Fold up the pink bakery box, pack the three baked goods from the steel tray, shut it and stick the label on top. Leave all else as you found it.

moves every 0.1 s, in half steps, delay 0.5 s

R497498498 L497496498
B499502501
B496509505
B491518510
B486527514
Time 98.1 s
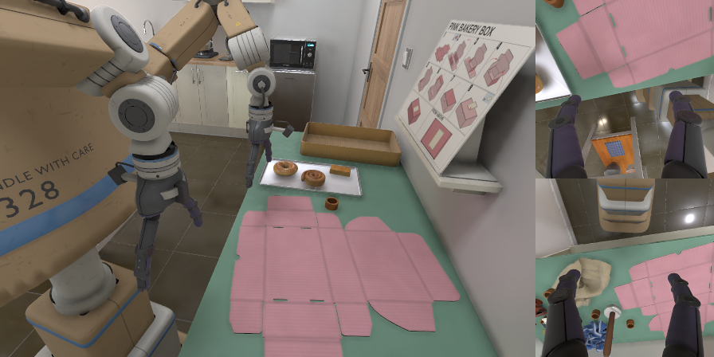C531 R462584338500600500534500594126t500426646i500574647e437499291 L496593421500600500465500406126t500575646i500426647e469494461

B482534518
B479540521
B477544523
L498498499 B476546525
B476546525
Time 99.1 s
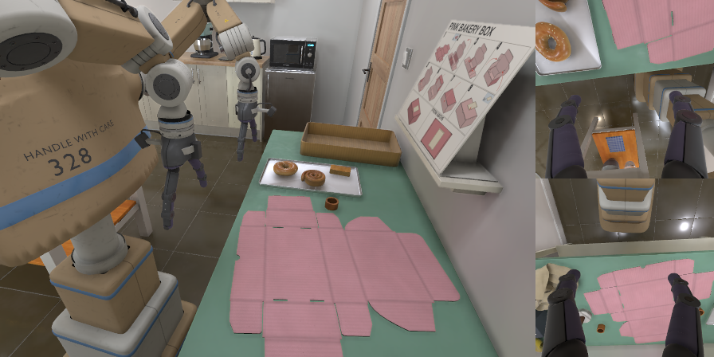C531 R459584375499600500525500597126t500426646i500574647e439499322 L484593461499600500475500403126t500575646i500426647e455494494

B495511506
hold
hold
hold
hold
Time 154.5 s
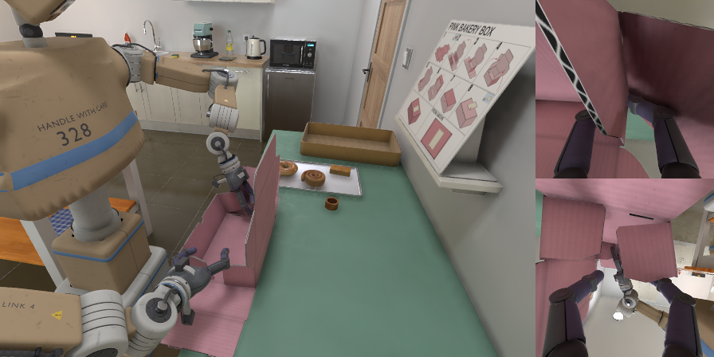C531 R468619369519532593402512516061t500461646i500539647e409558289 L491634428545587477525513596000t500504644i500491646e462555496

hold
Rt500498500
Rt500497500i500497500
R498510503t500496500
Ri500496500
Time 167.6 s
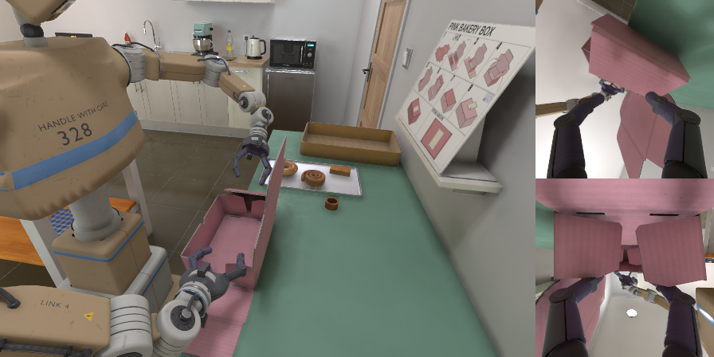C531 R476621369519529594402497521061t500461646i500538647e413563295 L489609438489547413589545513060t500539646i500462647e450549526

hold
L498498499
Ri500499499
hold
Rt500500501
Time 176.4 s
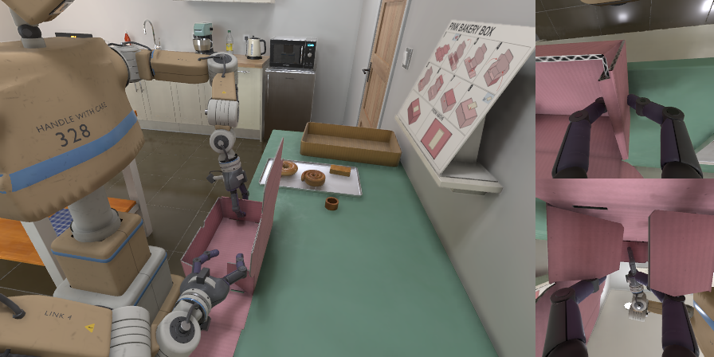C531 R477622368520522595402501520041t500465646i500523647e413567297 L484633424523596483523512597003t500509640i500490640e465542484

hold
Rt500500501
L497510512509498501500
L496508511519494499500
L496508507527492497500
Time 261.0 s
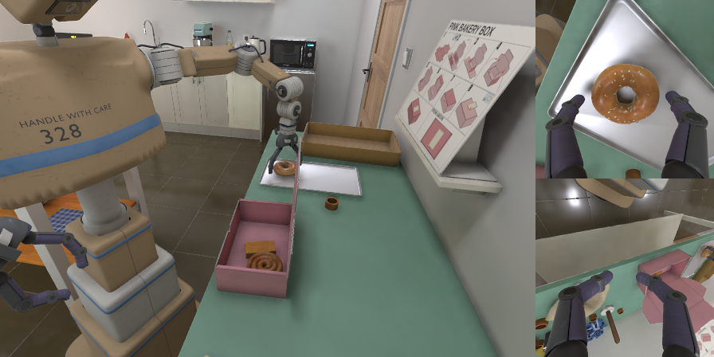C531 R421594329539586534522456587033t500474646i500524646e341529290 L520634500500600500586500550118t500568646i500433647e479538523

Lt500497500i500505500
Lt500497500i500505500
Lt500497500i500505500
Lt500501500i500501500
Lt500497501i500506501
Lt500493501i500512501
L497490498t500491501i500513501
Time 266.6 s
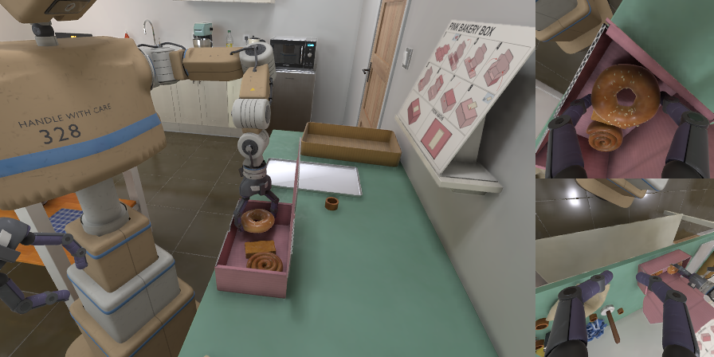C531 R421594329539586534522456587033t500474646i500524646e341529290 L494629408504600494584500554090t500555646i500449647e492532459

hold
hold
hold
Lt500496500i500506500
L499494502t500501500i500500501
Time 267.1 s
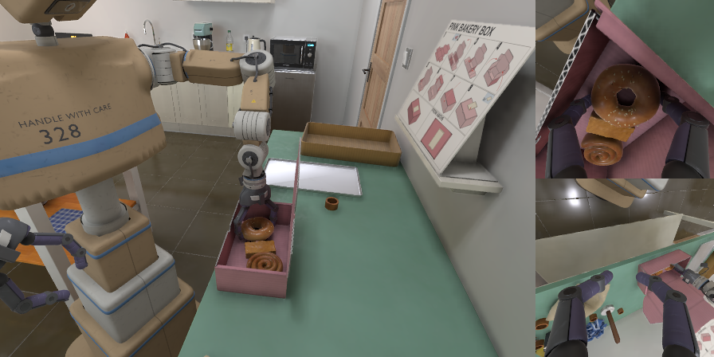C531 R421594329539586534522456587033t500474646i500524646e341529290 L494635408504600494584500554090t500555646i500449647e492536457

L499492502t500502500i500498500
L499490502t500504500i500496500
L498486503t500504500i500494500
L498478503t500503500i500494500
L498460503t500500501i500497499
L499438502t500499500
L492414502
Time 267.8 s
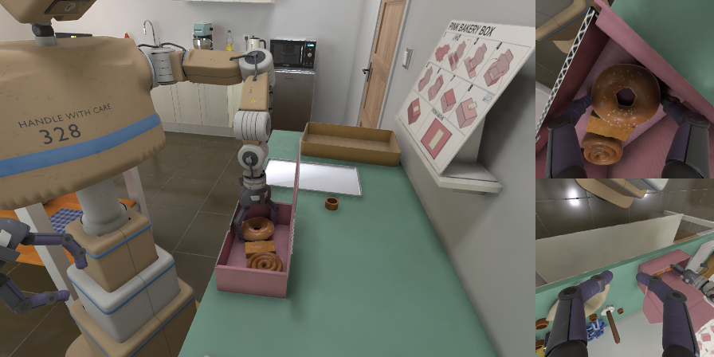C531 R421594329539586534522456587033t500474646i500524646e341529290 L494635408504600494584500554093t500557646i500447647e492535457

L483402506499500502500
L469402514486498508500
L459412522471494518500
L453422533459492527500
L453428537450492531500e489516661
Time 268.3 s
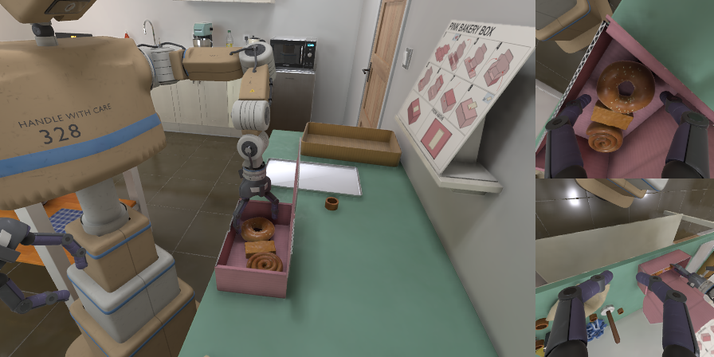C531 R421594329539586534522456587033t500474646i500524646e341529290 L494627408504600494584500554102t500560646i500442647e492530459

L460440532453494528500
L471456522466496522500
L482476510481498512500
hold
hold
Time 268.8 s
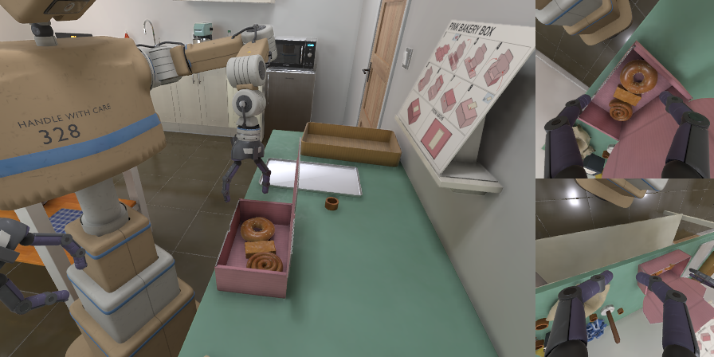C531 R421594329539585534521456587033t500474646i500524646e341529290 L486604411494597476581518555102t500560646i500441646e493521480

hold
hold
hold
hold
L497498501
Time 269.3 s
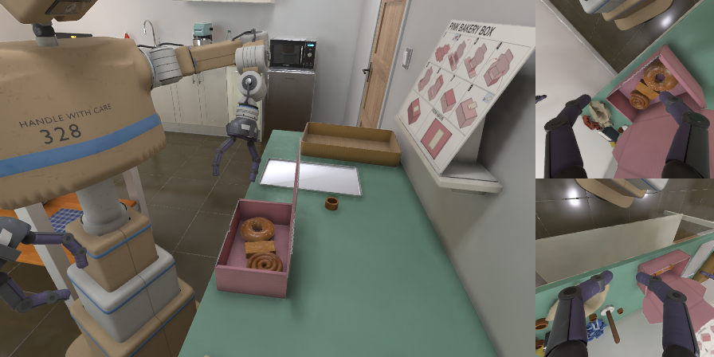C531 R421594329539586534522456587033t500474646i500524646e341529290 L480594415482586452575544550102t500560646i500441646e489526503

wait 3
B501499504
B503497514
B506494529
B510491545
B513489557
B515487566
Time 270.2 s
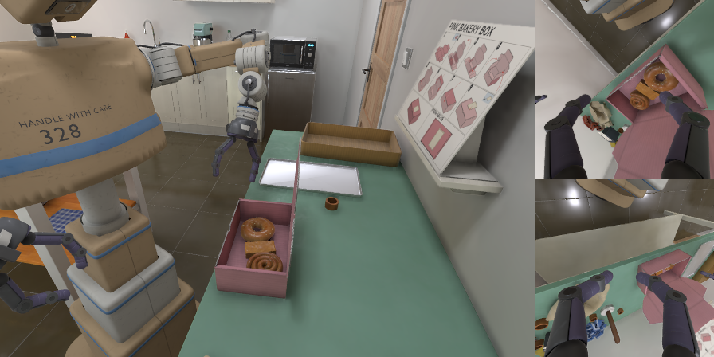C531 R421594329539586534522456587033t500474646i500524646e341529290 L479594415482586452574544550102t500560646i500441646e489526503

B516486573
B516486574
B516486572
B515487568
B513489558
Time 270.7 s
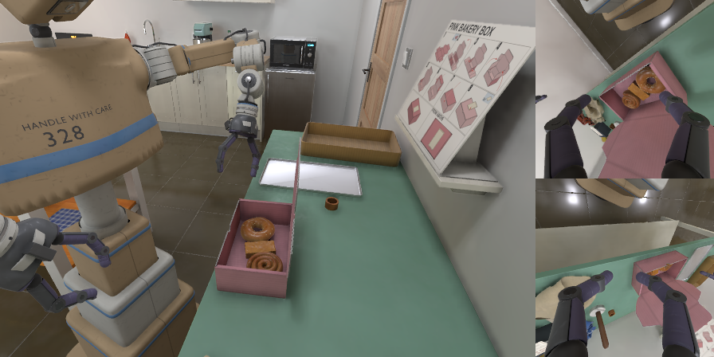C531 R433594330535586538511456589033t500474646i500524646e359530281 L481594422487586450568544559102t500560646i500441646e480526511

B510491547
B507493532
B504496517
hold
hold
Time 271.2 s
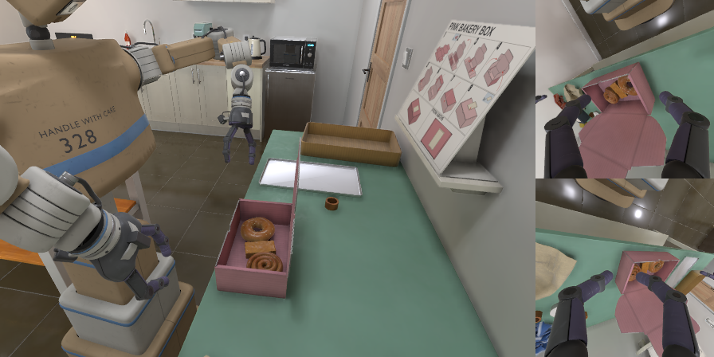C531 R459594337524586546488456589033t500474646i500524646e399529271 L481594439501586449551544574102t500560646i500441646e457526524

R534480501517520522500t500502500i500499500 Lt500498500i500504500 B500500500
R573464501535540544500t500505499i500493499 Lt500488500i500513500
R591458500542548555500t500501500i500499500 Li500513500
R592456501544548556500t500508498i500489497 Lt500491500i500513500
R588456501543548553500t500499501i500502501 Lt500496500i500513500
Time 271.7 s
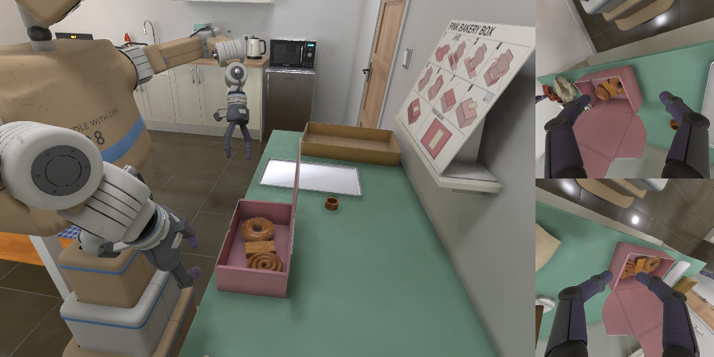C531 R468594342519586548478456587033t500474646i500524646e416529270 L480594445506586449542544579102t500560646i500441646e447526528

R588456501543550553500t500498501 Lt500496500i500513500
R586456500543552553500t500496501 Lt500494500i500512500
R586458504541550552500 Lt500492500i500512500
R575464519535544546500 Lt500489500i500511500
R563470539530538541500 Lt500488500i500504500
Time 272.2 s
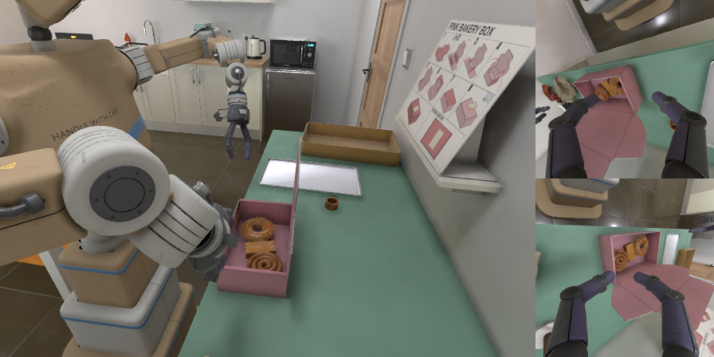C531 R485586342508574567523434571024t500479645i500520645e426530276 L480594445506586449542544579077t500548646i500455646e447526527

R540482565518524525500 Lt500488500i500504500
R519492583507508504500 Lt500499500i500503500
R508496586500496484500 Lt500493498i500515496
R505496570494486466500 Lt500497499i500503499
R501496542491470437500 Lt500488497i500511496
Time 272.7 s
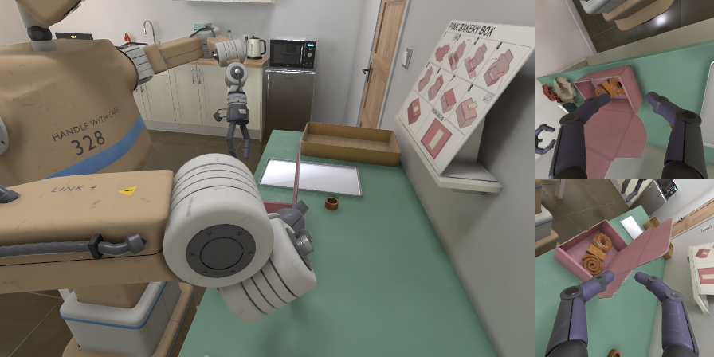C531 R507575344511549586576440524029t500477646i500522647e440533290 L480594445506586449542544579048t500538646i500473646e447526527

R492498514486460409500 Lt500498501i500494502
R471504502486462394500e461520440 Lt500497500i500503500
R452508499490470394500e442540422 Lt500503502i500492503
R442514503490474390500e431546424
R447522504489478389500e438542440
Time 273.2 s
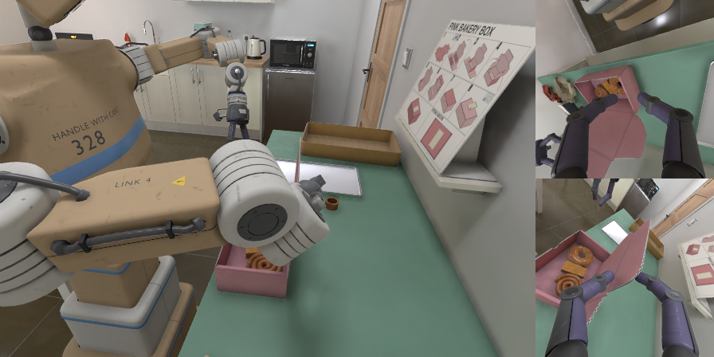C531 R514573363515544589577439517029t500477646i500523647e446539297 L480594445506586449542544579025t500526645i500484644e447526528

R454530503483482390500
R461534503479484390500i500497499
R468538502473488389500
R476540502470490389500
R486542501464492391500
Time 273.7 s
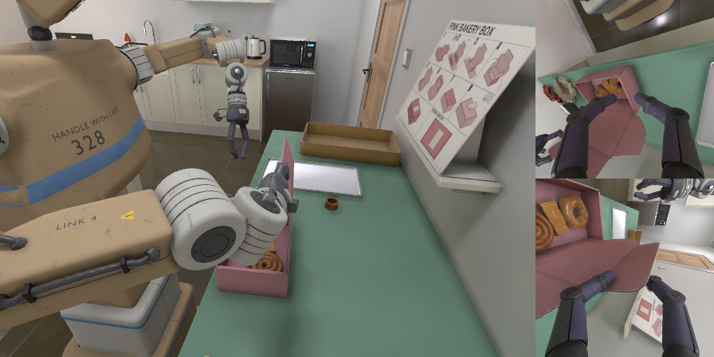C531 R507574366526537589494408540031t500477646i500525647e434545283 L480594445506586449543544579027t500523646i500480646e447526528

R493538500463492402500
R497522501473494435500t500503499i500496499
R497504501490498478500
R497484501511504532500t500505498i500494498e505486499
R496468500529506573500t500509497i500488496e510478499
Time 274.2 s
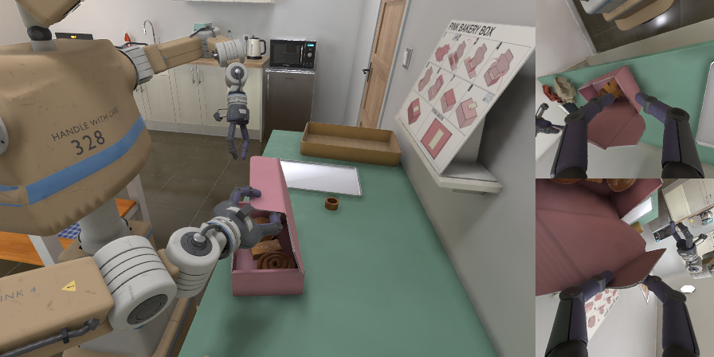C531 R499584367543522588420464548033t500475647i500524646e422555275 L480594445506586449542544579030t500523646i500477647e447526527

R500460500531508593500t500513496i500481494e516468500
R507458500530506599500t500514496i500479493
R514458499526508599500t500509497i500486495
R517462498524512602500t500506499i500493498
R514470499527520604500t500502500i500499501
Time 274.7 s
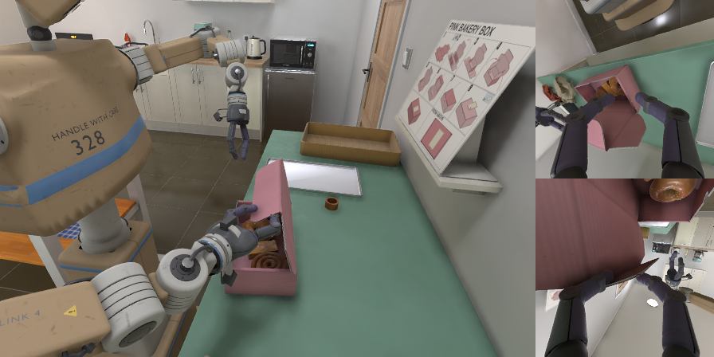C531 R499588367548517586413501548032t500476646i500525647e420558275 L480594445506586449542544579030t500523646i500477647e447526527

R505484499529526601500t500500501i500502502 L500496500501502498500
R499492495529530593500t500501500 L514488499501510491500
R497496485528528583500t500498500i500505501e502500501 L535480500500522484500
R495498465t500492501i500510502e487494490 L559470498501536475500
R492498447498500499500e480492483 L574462497500544468500
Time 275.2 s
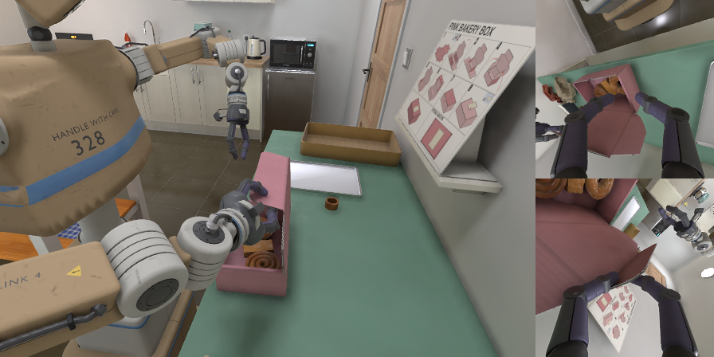C531 R501579367534529589453423543012t500484644i500512643e426551277 L480594445506586449542544579030t500523646i500477647e447526527

R492498458494494483500t500495501e487494487 L550472497500532477500
R495498481 L519486499
hold
hold
R495498488497498494500 L509492501500508496500
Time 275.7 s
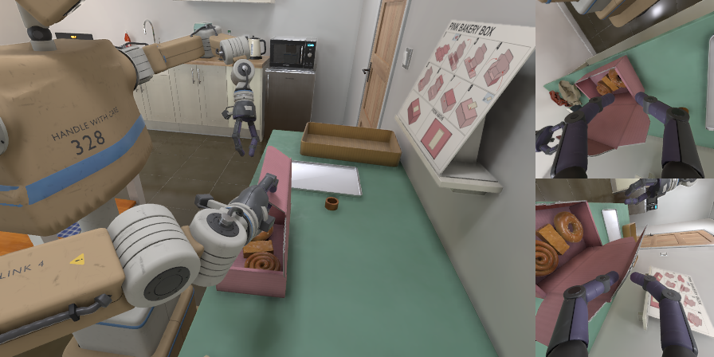C531 R502577363531532590526407524019t500481645i500517645e426551277 L487591445507585448559538571030t500523646i500477647e449524525

R494498471495494485500 L524484498500516488500
R494498459490488473500 L541476497500524479500
R494496455482480464500 L551472495501532475500
R500494456468468456500 L558470497502536473500
R508494458455460450500 L557470498502534473500
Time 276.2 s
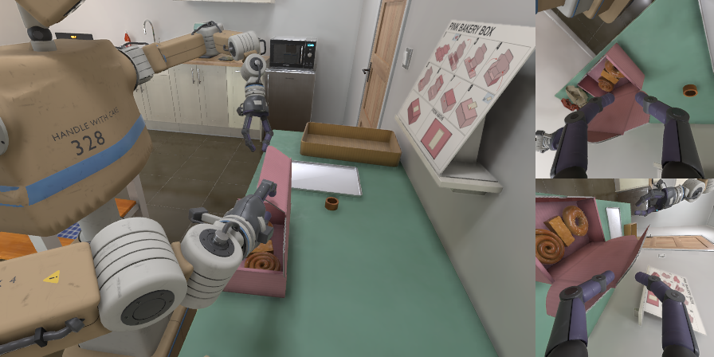C531 R501577358531532590519406527030t500477646i500523647e424550275 L494587445509584447572532562030t500523646i500477647e451523523

R511492465448454446500 L557472498500534472500
R510492471448454446500 L550478494501532475500
R509490473446452445500 L537496485500524479500
R509492473446454445500 L520516474500512488500
R509494473446454445500 L505526475500504496500
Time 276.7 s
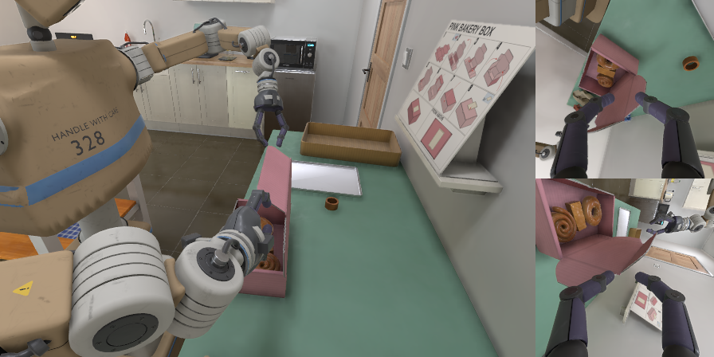C531 R500577348527537589489409541030t500477646i500523647e423544274 L505582444510583445588518543030t500523646i500477647e455520518

R509500477447456448500 L500522479
R506510490456462456500e506458522 L497512489
R505518503466472466500e506474517 L496502495
R504526516482484480500
R503530523492494493500 L497498501
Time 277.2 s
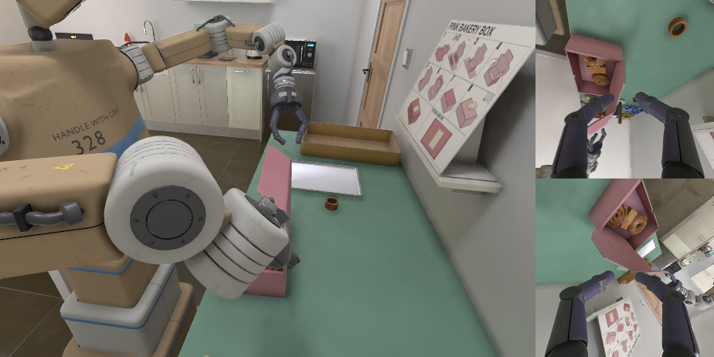C531 R503576339517565574433453558030t500477646i500523647e432525282 L517580440511581442598501521030t500523646i500477647e460518510

R500520516
hold
R496498502
hold
hold
